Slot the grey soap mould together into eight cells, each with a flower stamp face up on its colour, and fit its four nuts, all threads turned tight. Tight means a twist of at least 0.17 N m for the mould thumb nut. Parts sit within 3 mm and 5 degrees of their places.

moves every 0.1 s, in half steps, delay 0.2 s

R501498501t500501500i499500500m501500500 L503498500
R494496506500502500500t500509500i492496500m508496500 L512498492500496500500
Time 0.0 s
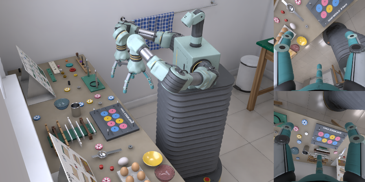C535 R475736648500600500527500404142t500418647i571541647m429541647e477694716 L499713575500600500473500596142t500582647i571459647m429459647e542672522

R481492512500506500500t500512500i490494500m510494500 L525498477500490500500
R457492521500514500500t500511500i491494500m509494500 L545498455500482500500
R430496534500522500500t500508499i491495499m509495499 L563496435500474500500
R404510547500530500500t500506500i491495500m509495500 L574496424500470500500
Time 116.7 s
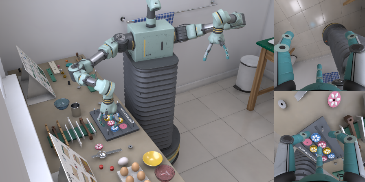C535 R459776570500600501418500557057t500464646i531519646m469519646e411723623 L615713657500600500422500438142t500582647i571459647m429459647e657678708

R447554409499494501500
R465570442
R478576468497496500500
R492564488
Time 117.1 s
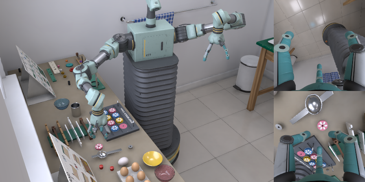C535 R448781551501600501416500554057t500464646i531519646m469519646e420722617 L615713657500600500422500438142t500582647i571459647m429459647e657678708

R497546497e517534498
R500522500499500501500
R501510504
hold
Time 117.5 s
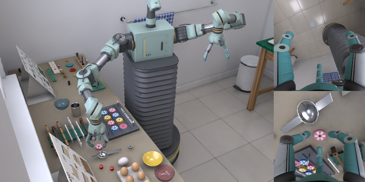C535 R446792548501600500415500552057t500464646i531519646m469519646e424727615 L615712657500600500422500438142t500582647i571459647m429459647e657678708

hold
hold
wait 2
R497508503t500504500i497498500m503497500
R497520503
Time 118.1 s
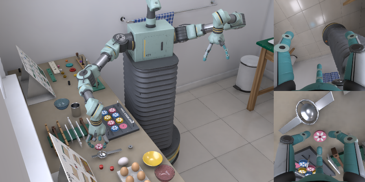C535 R446793548500600500415500553057t500464646i531519646m469519646e424729615 L615712657500600500422500438142t500582647i571459647m429459647e657678708

R498524504t500504500i497498500m503498500
R500518503t500504500i497498500m504498500
Rt500504500i497498500
Rt500504500i497498500m503498500
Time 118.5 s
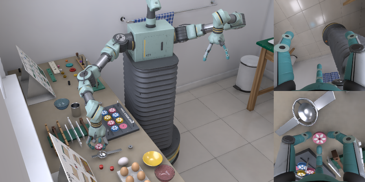C535 R446797548500600500415500552050t500468646i528517646m471516646e425730615 L615713657500600500422500438142t500582647i571459647m429459647e657678708

Rt500504500i497498500m503498500
Rt500504500i497498500m503498500
Rt500504500i497498500m503498500
R500498503t500499500i500500501m499500500
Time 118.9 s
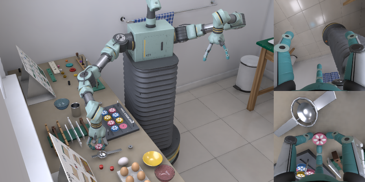C535 R446798548500600500415500553041t500473646i525515646m475514646e425731616 L615713657500600500422500438142t500582647i571459647m429459647e657678708

Rt500502499i497498499m504498499
Rt500506498i493496497m508496497
Rt500509497i490494496m511494496
Ri490494496
R500494503
